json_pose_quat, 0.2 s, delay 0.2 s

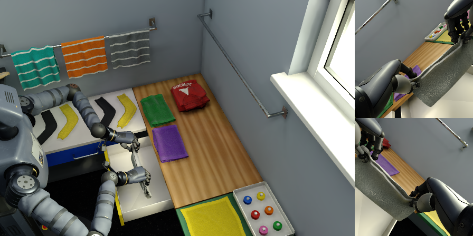R 539 -117 948, 32 9 -94, 91 23 33, 2, tips 13 37 125, 22 55 127, 0 54 127, -13 48 122, -28 49 109. L 540 71 949, 32 -8 -94, -92 23 -33, 3, tips 17 -38 125, 23 -56 127, 9 -56 127, -13 -47 121, -28 -49 109. Base. Camera 400 -1091 2397, 21 66 -73, 95 -31 -1
{"right": {"position": [0.539, -0.117, 0.948], "rotation": [0.101, 0.605, 0.778, 0.134], "gripper": 0.002, "thumb": [0.013, 0.037, 0.125], "index": [0.022, 0.055, 0.127], "middle": [0.000, 0.054, 0.127], "ring": [-0.013, 0.048, 0.122], "little": [-0.028, 0.049, 0.109]}, "left": {"position": [0.540, 0.071, 0.949], "rotation": [0.101, -0.607, 0.777, -0.132], "gripper": 0.003, "thumb": [0.017, -0.038, 0.125], "index": [0.023, -0.056, 0.127], "middle": [0.009, -0.056, 0.127], "ring": [-0.013, -0.047, 0.121], "little": [-0.028, -0.049, 0.109]}, "base": [0.000, 0.000, 0.000]}

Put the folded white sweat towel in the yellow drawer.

{"right": {"position": [0.500, -0.056, 0.929], "rotation": [0.068, 0.611, 0.784, 0.087], "gripper": 0.000, "thumb": [0.021, 0.082, 0.100], "index": [0.019, 0.027, 0.114], "middle": [0.005, 0.038, 0.119], "ring": [-0.013, 0.047, 0.122]}, "left": {"position": [0.501, 0.134, 0.929], "rotation": [0.067, -0.613, 0.782, -0.086], "gripper": 0.000, "thumb": [0.021, -0.081, 0.100], "index": [0.019, -0.030, 0.114], "middle": [0.005, -0.039, 0.118]}}
